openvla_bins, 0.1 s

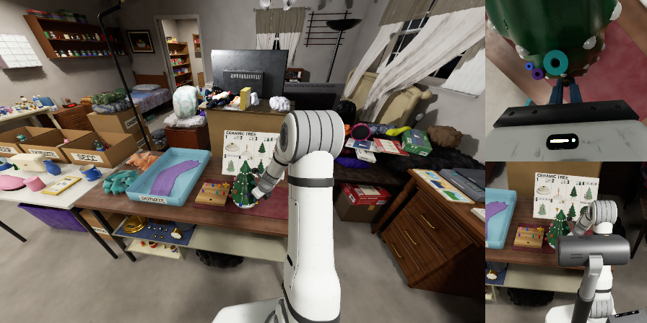R 73 195 833, -23 63 74, 75 -37 55, 12. Camera 715, 0 -82 -57

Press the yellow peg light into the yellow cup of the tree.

128 129 128 128 128 128 52
